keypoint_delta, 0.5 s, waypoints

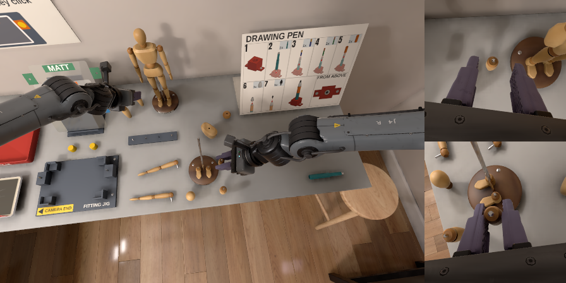R 29 642 176, -62 78 4, 7 0 100, 21. L -296 637 432, 9 79 61, 99 0 -15, 42. Base. Camera 1530, 0 93 36, 100 0 0

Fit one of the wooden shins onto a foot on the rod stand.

R478502501501500520499500479 L499520508 B499500500
